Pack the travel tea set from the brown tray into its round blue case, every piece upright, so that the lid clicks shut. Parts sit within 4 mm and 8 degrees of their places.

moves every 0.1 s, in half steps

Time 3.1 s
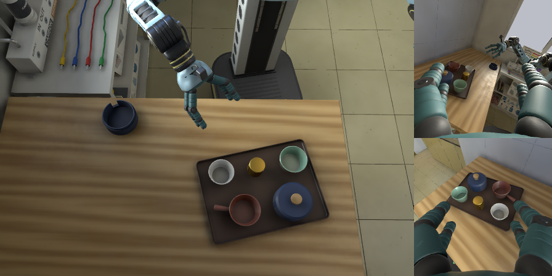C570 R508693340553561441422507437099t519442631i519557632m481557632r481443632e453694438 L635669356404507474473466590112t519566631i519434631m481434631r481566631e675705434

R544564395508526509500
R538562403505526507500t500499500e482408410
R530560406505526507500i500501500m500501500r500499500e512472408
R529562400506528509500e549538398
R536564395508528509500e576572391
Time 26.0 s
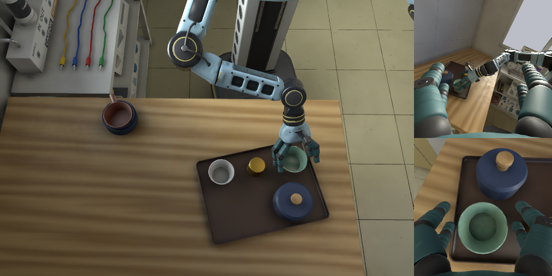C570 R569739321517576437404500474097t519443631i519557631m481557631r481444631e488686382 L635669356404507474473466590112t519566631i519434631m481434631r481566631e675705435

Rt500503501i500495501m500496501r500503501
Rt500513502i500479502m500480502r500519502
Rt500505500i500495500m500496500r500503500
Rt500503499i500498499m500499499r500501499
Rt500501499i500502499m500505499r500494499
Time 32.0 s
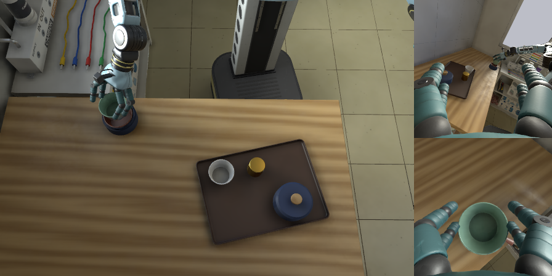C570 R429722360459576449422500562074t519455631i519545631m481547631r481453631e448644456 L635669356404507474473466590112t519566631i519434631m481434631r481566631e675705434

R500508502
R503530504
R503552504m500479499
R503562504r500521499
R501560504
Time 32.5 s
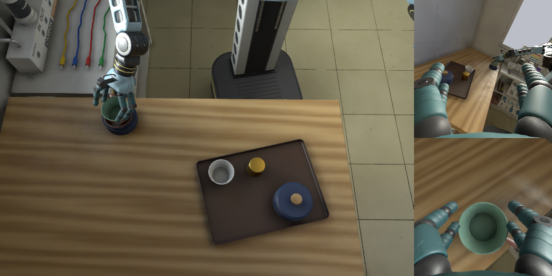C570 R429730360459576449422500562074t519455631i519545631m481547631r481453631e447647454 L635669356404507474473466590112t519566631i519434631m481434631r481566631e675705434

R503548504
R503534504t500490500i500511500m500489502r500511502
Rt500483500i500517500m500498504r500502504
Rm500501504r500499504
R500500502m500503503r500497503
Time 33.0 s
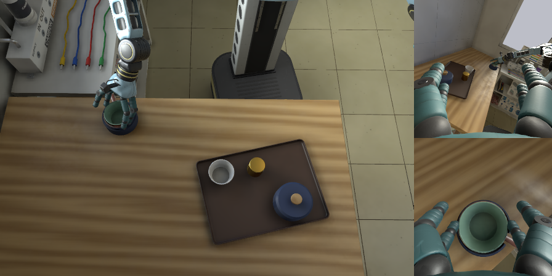C570 R430736361459576449422500562105t519439631i519560631m481549634r481451634e446649451 L635669356404507474473466590112t519566631i519434631m481434631r481566631e675705434

Rm500505501r500495501
Rm500506500r500493500
R500496502m500509497r500491498
R500486502m500509497r500491497
R500470502m500507497r500493497
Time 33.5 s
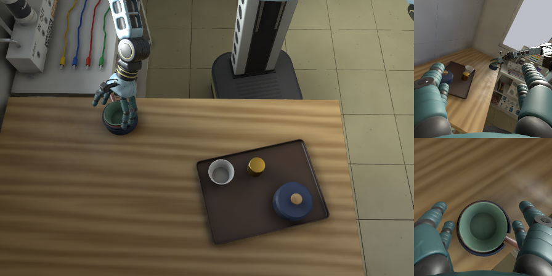C570 R429735361459576449422500562108t519438631i519562631m481558633r481442634e446649451 L635669356404507474473466590112t519566631i519434631m481434631r481566631e675705434

R500452502m500504498
R502448502
R500460502r500499499
R502476502
hold
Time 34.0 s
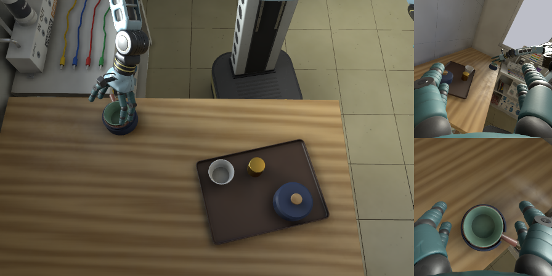C570 R430728361459576449422500562108t519438631i519562631m481562631r481438631e447646454 L635669356404507474473466590112t519566631i519434631m481434631r481566631e675705434

hold
R500498502
hold
hold
hold
R498500502
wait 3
R522498489500496500500t500503500i500496500m500497500r500503500
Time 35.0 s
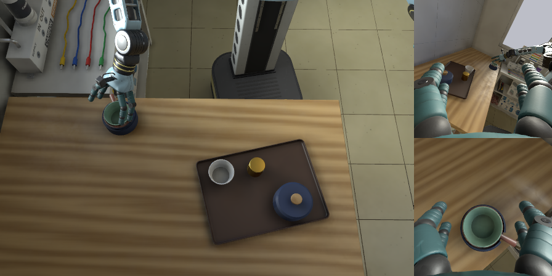C570 R429728361459576449422500562108t519438631i519562631m481562631r481438631e447646454 L635669356404507474473466590112t519566631i519434631m481434631r481566631e675705434

R548498474500492500500t500505500i500495500m500496500r500505500
R580498453500484500500i500495500m500496500
R604498438500480500500t500504500i500495500m500496500r500505500
R622498429498474500500t500504500i500495500m500496500r500505500
R630498425498474500500t500504500m500496500
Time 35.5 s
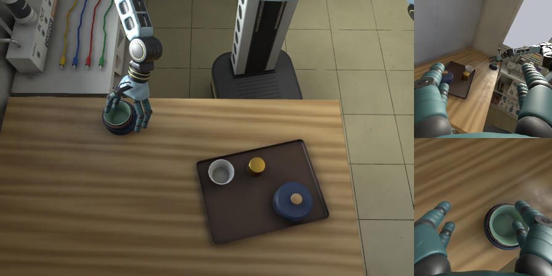C570 R444728352465576445416500554095t519444631i519555631m481556631r481445631e445649447 L635669356404507474473466590112t519566631i519434631m481434631r481566631e675705434

R632498425498472500500i500494501m500495501r500505501
R632498425500472500500t500513501i500480501m500480501r500520501
R632498425500472500500t500504501i500494501m500495501r500506501
R634498424500472500500t500498499i500505499m500503499r500496499
R634496424498472500500
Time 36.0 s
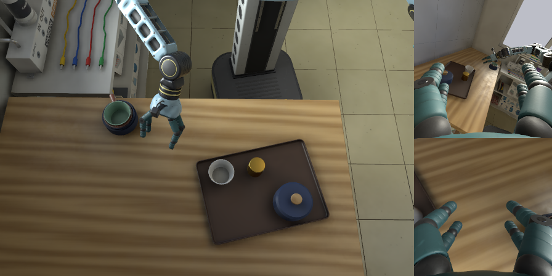C570 R470728336475576440407499538078t519451632i519545632m481546633r481454632e445659430 L635669356404507474473466590112t519566631i519434631m481434631r481566631e675705434

R634496426498472498500i500508499
R634498426498472498500
R634498426500472498500e545546397
R632498427500472500500e553540398
R628496427500474500500
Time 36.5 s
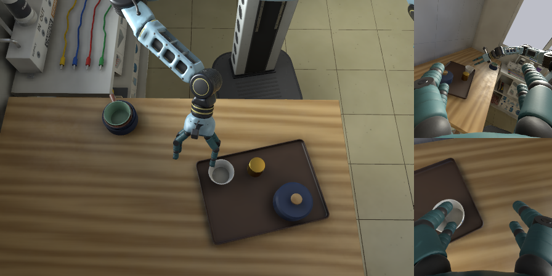C570 R496728321487576436402500520089t519447631i519553631m481553631r481447631e452669410 L635669356404507474473466590112t519566631i519434631m481434631r481566631e675705435

R610496439498476500500
R586496452498482500500
R553498471498488498500
R528498486
hold
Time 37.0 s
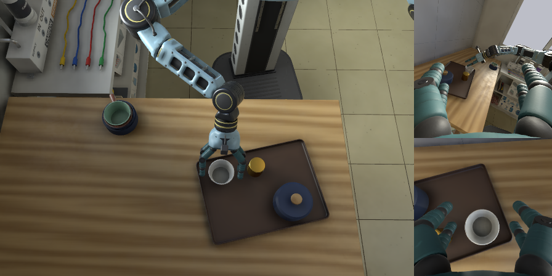C570 R512727312494576435400500509090t519447631i519553631m481553631r481447631e460673399 L635669356404507474473466590112t519566631i519434631m481434631r481566631e675705435

hold
hold
R498518502
R498534502
R498550502
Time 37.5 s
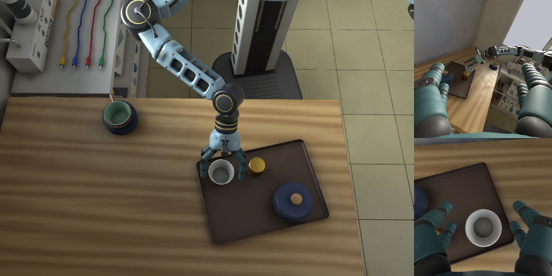C570 R512729311495575435400500508090t519447631i519553631m481553631r481447631e460674399 L635669356404507474473466590112t519566631i519434631m481434631r481566631e675705435

R499554504
R499548504
R499536504
R500522502
hold
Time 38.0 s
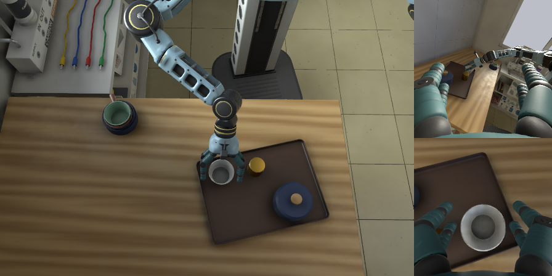C570 R512738312495575435400500508090t519447631i519553631m481553631r481447631e461677398 L635669356404507474473466590112t519566631i519434631m481434631r481566631e675705435

hold
Rt500506501i500495500m500495500r500506500
Ri500490500m500490500r500511500
Rt500506500
Rt500504500i500496500m500496500r500505500
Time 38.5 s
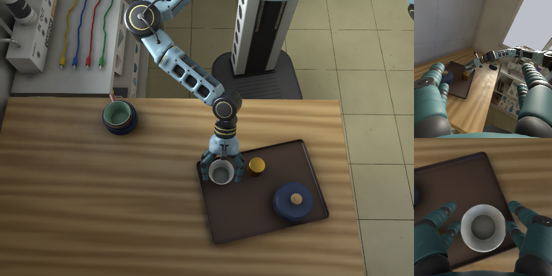C570 R512739311495575435400500508075t519453631i519545631m481545631r481455631e461677398 L635669356404507474473466590112t519566631i519434631m481434631r481566631e675705435

Rt500504500i500497500m500501500r500499500
Rt500502500i500497500m500496500r500504500
Rt500511500i500482499m500481499r500520499
Rt500522498i500466494m500464494r500536494
Rt500527495i500460488m500456489r500544488
Rt500493500i500512500m500498500r500501500
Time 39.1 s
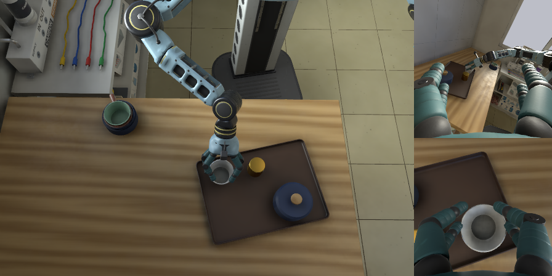C570 R512739311495575435400500508025t519475630i519516628m481543631r481458631e461677398 L635669356404507474473466590112t519566631i519434631m481434631r481566631e675705435

hold
Rt500481502i500530505
Rm500496500
hold
R498496502m500495500r500504500
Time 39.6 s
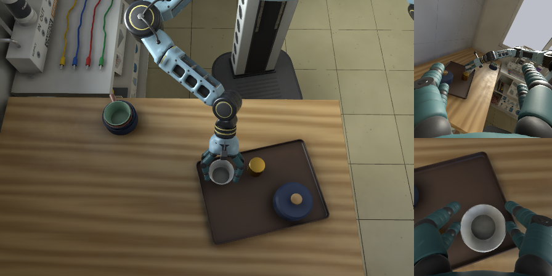C570 R512739311495575435400500508067t519458631i519541631m481545631r481455631e461677398 L635669356404507474473466590112t519566631i519434631m481434631r481566631e675705435

R498482502500502500500
R497462505500506500500r500505499
R480436514500512500500m500494499
R456420527500516500500r500506499
R424430546500520502500r500506500
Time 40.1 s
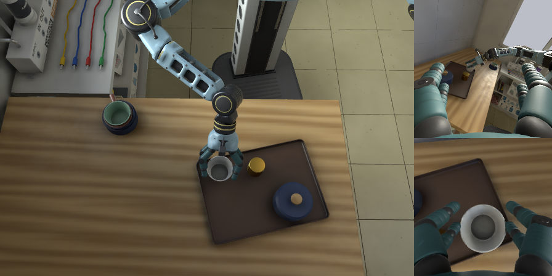C570 R510731313492575435401500513068t519458631i519542631m481544631r481455630e459674400 L635669356404507474473466590112t519566631i519434631m481434631r481566631e675705435

R396450562500524502500m500493500r500507500
R378470573500526502500
R369480577500526500500r500508501
R367484580500526500500
R367486582502526500500m500492501
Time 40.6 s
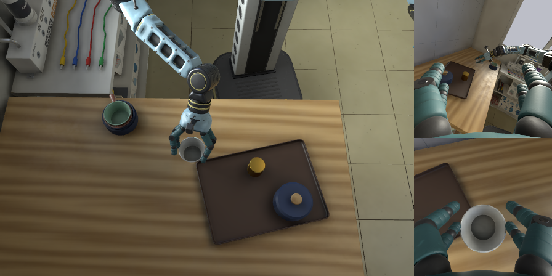C570 R487724326481575437404500529068t519458631i519542631m481544630r481456631e448665417 L635669356404507474473466590112t519566631i519434631m481434631r481566631e675705435

R367486582502526500500r500509501
R366486582502526502500m500491501r500509500e479450608
R366486582500526502500
R366488582500526500500r500509500
R367490582500526500500m500490500r500510500
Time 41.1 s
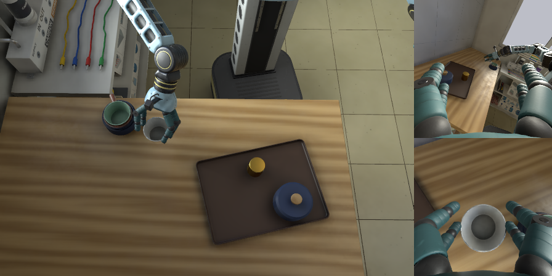C570 R461722341471575441410500544068t519458631i519542631m481544631r481456631e444655439 L635669356404507474473466590112t519566631i519434631m481434631r481566631e675705434

R367492582500526500500
R369494581500526502500m500489500
R373494579500526502500
R391496567502522500500r500511499
R415496552500516500500m500488499e513484542
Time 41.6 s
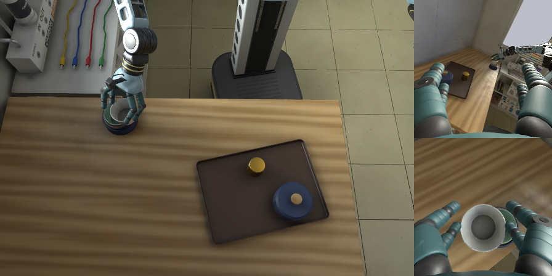C570 R436721356462575447419500559068t519458631i519542631m481544631r481456631e447647454 L635669356404507474473466590112t519566631i519434631m481434631r481566631e675705434

R446496535500510500500
Rr500511500
Rm500488499r500512500
hold
R500498502m500488499r500513500
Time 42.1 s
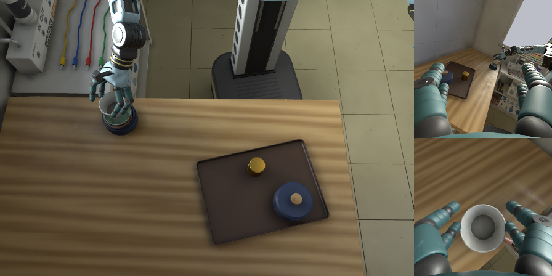C570 R429720361459575448422500562068t519458631i519542631m481543631r481456631e448645458 L635669356404507474473466590112t519566631i519434631m481434631r481566631e675705434

hold
R500502502m500487499
R502524502r500514500
R503546504m500487500
R503562504r500515499
R503562504m500486500
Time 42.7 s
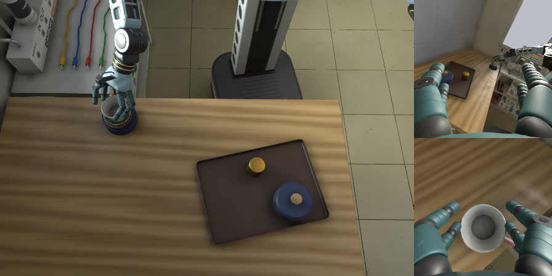C570 R429727361459575448422500562068t519458631i519542631m481544631r481456631e447647456 L635669356404507474473466590112t519566631i519434631m481434631r481566631e675705434

R503552504r500515499
R503538504t500494500i500506500m500492501r500509501
R503522504t500484500i500516500m500503502r500497502
Rm500506502r500494502
Rm500507502r500492502
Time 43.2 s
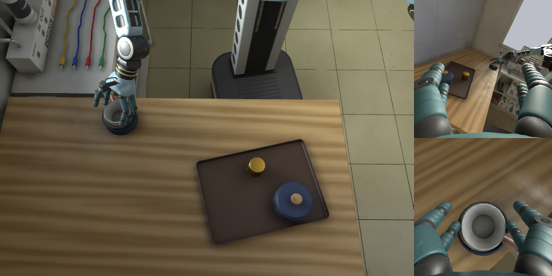C570 R429734361459575448422500562092t519445631i519553631m481547632r481454632e446650453 L635669356404507474473466590112t519566631i519434631m481434631r481566631e675705434

R500500502m500508500r500491500
Rm500508499r500491499
R500498502m500506498r500493498
R500488502
R500476502
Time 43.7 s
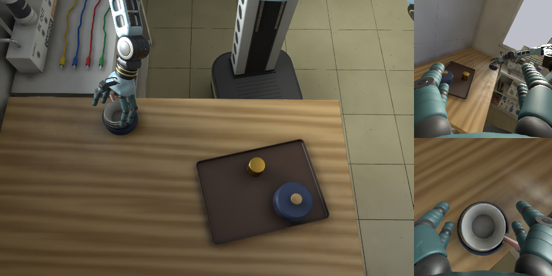C570 R429733361459575448422500562099t519442631i519558631m481557632r481443632e446650453 L635669356404507474473466590112t519566631i519434631m481434631r481566631e675705434

R500458502m500501499
R502446502
R502454502m500501500
hold
hold
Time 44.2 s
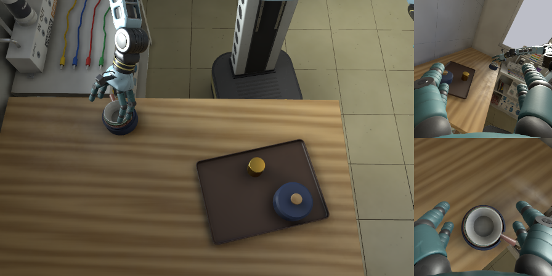C570 R429726361459575448422500562099t519442631i519558631m481558631r481442631e447647456 L635669356404507474473466590112t519566631i519434631m481434631r481566631e675705434

hold
hold
R523498493500496500500t500506500i500494500m500494500r500505500
R549498482500492500500t500512500i500488500m500488500r500511500
R583498467500484500500t500512500i500488500r500511500
R611498455500478500500t500512500i500488500m500489500r500511500
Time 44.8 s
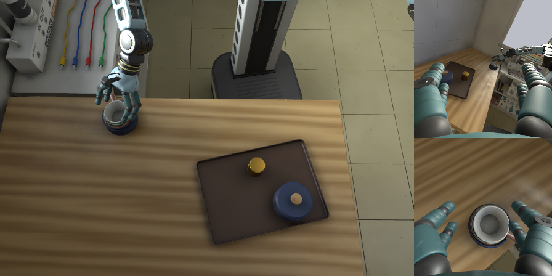C570 R433726359461575448420500560084t519450631i519551631m481551631r481448631e447647454 L635669356404507474473466590112t519566631i519434631m481434631r481566631e675705434

R629500450500476500500t500505500i500495500m500490500r500510500e486530450
R638500448500474500500t500505500i500495500m500495500r500504500e487538437
R640498447500472500500i500496500m500496500r500504500
R640498445500472500500t500503500i500494500m500496500r500504500
R642498445500472500500t500512499i500481498m500481498r500519498
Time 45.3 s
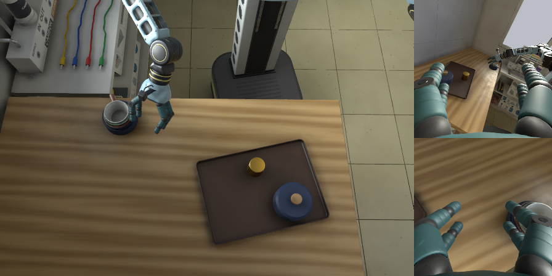C570 R461726348471576442410500545065t519460631i519541631m481541631r481459631e444654442 L635669356404507474473466590112t519566631i519434631m481434631r481566631e675705434

R642500445498472500500t500505500i500493500m500493500r500506500
R642500447498472500500t500498500i500503500m500502500r500498500
R642498447498472498500
R640498447500472498500m500507500
R640498447500472498500
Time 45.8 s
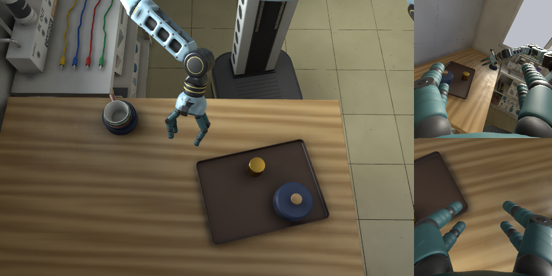C570 R489726336482575437404500527061t519461631i519538631m481538631r481462631e447663423 L635669356404507474473466590112t519566631i519434631m481434631r481566631e675705434

R642500447500472500500
R642500447500472500500e554540393
R642498447498472500500
R640498447498474498500
R640498447498474498500
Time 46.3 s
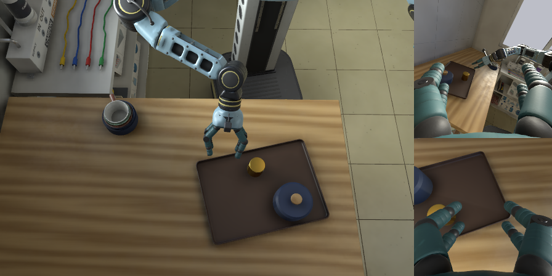C570 R517726325493576435400499509063t519461631i519539631m481539631r481461631e457671402 L635669356404507474473466590112t519566631i519434631m481434631r481566631e675705435

R636498448500474498500
R616498456500476500500
R591498467500482500500
R555498481498488498500
hold
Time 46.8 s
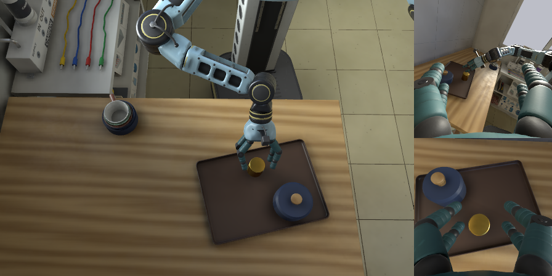C570 R538726317502576435400499496063t519461631i519539631m481539631r481461631e470676389 L635669356404507474473466590112t519566631i519434631m481434631r481566631e675705435

R510498498
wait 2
R500498500500500500500
hold
R498498502
hold
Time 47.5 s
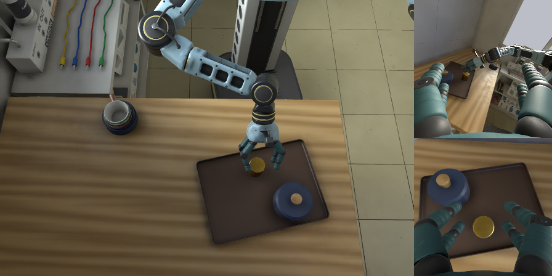C570 R540726316504575434400500494063t519461631i519539631m481539631r481461631e471676388 L635669356404507474473466590112t519566631i519434631m481434631r481566631e675705435

hold
R498518502
R498536502
R498552502
R500556502
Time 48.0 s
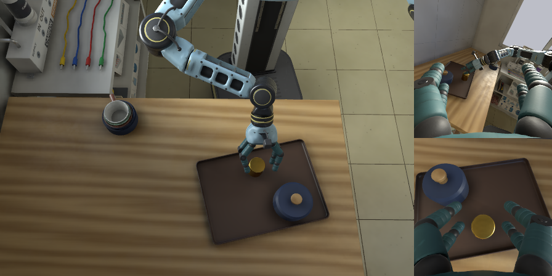C570 R540731316504576435400500494063t519461631i519539631m481539631r481461631e471678389 L635669356404507474473466590112t519566631i519434631m481434631r481566631e675705435

R498548502
R498536502
R498522502
hold
hold
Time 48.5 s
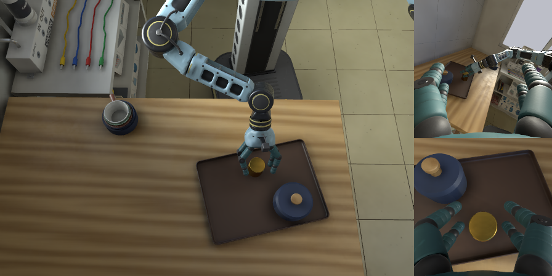C570 R540737316504575434400500494063t519461631i519539631m481539631r481461631e472680389 L635669356404507474473466590112t519566631i519434631m481434631r481566631e675705435

Rt500506500i500494500m500494500r500506500
Rt500503500i500495500m500495500r500504500
Rt500513498i500481497m500480497r500519497
Rt500505500i500495500m500495500r500505500
Rt500505500i500496500m500496500r500504500
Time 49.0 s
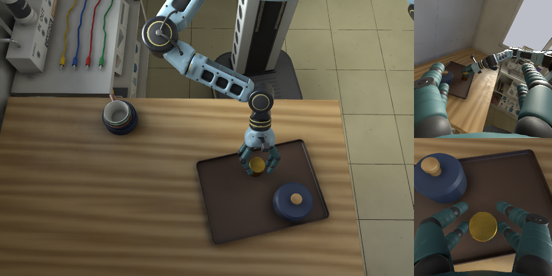C570 R540738316504575434400500494041t519470630i519527630m481530630r481469631e472680389 L635669356404507474473466590112t519566631i519434631m481434631r481566631e675705435

Rt500506500i500491499m500488498r500512498
R498496502t500515496i500476493m500473492r500527492
R498482502500502500500t500519494i500470489m500467488r500533488
R496462503500506500500t500495501i500508502m500499500r500501500
R481434508500512500500i500519505r500501500
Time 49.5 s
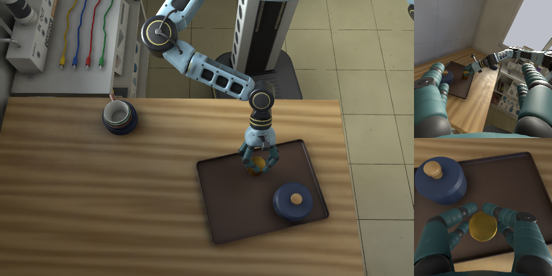C570 R540736316503575434400500495006t519485627i519507625m481529631r481470631e472680389 L635669356404507474473466590112t519566631i519434631m481434631r481566631e675705435

R459416518500516500500e473460509
R425424531500520500500m500498500r500503500
R395446544500524500500
R372468552500526500500m500497500r500504500
R360480557500526500500m500496500
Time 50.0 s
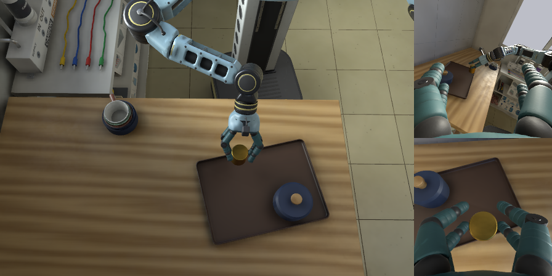C570 R525723322495575434400500508041t519471631i519528631m481531631r481469631e462673396 L635669356404507474473466590112t519566631i519434631m481434631r481566631e675705435

R356486557500526502500r500504499
R357488559500526502500m500495500r500505499
R357488559502526502500
R357488559502526500500
R357488559500526500500m500494499r500505499
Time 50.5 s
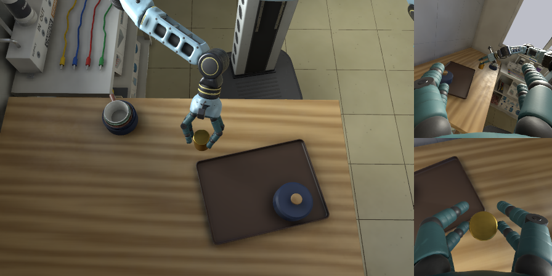C570 R495721334483575436404500526041t519471631i519529631m481531632r481470631e449665417 L635669356404507474473466590112t519566631i519434631m481434631r481566631e675705435

R355488560500526500500
R357488559500528502500r500506499
R357488561502526502500m500493498e488456613
R357488561500526502500
R359488559500526500500r500507499
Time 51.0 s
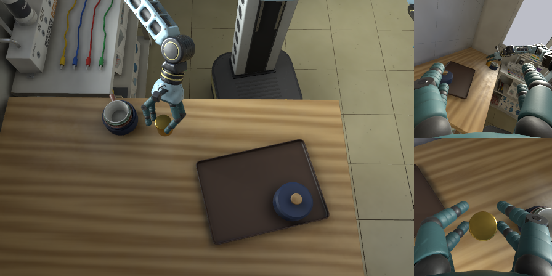C570 R469719344473575440409500541041t519471631i519529631m481530631r481470631e444655439 L635669356404507474473466590112t519566631i519434631m481434631r481566631e675705434

R359490559500526500500
R359492559500526500500m500493498
R359494559500526500500
R363494558500526502500m500492498r500508498e516478560
R384496550500522502500m500492499e513486546
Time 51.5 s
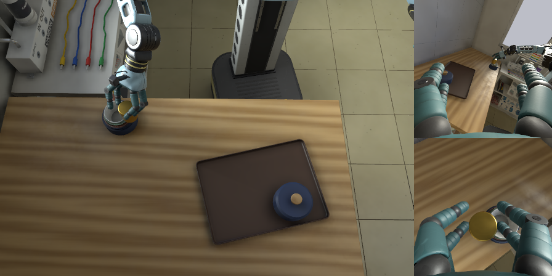C570 R439718357463575446418500557041t519471631i519529631m481530631r481470631e447648455 L635669356404507474473466590112t519566631i519434631m481434631r481566631e675705434

R408496541500518502500
R442498528m500491499
Rr500509499
hold
hold
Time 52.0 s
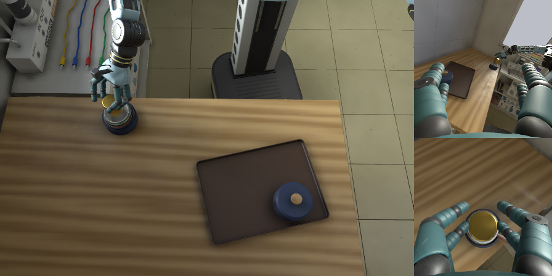C570 R429718361459575449422500562041t519471631i519529631m481530631r481470631e448647460 L635669356404507474473466590112t519566631i519434631m481434631r481566631e675705434

Rm500490499
hold
R500502502r500510498
R502522500
R502546500m500490498
R502562500r500511498
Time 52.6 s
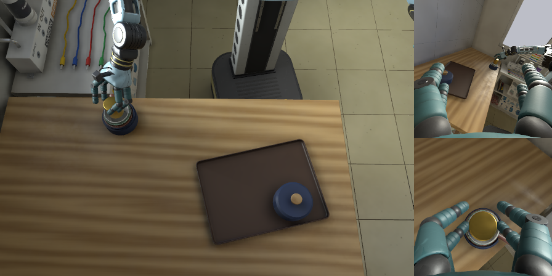C570 R429722360459575449422500562041t519471631i519529631m481530632r481470631e448648459 L635669356404507474473466590112t519566631i519434631m481434631r481566631e675705434

R502564502m500489498
R502554502
R501540504t500494500i500506500m500496498r500505498
R502524502t500487500i500512500m500503499r500497499
Rm500505499r500495499
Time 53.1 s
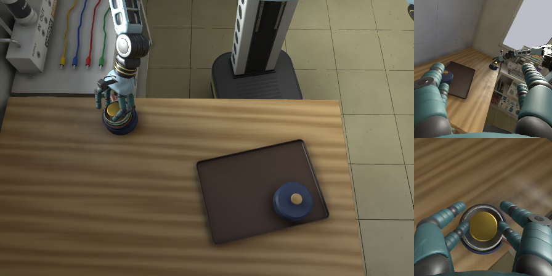C570 R429731360459575449422500562056t519463631i519535631m481532631r481469631e446650455 L635669356404507474473466590112t519566631i519434631m481434631r481566631e675705434

Rt500493500i500508500m500507500r500493500
Rm500508500r500493500
Rr500493500
Rm500505500
hold
R500496502
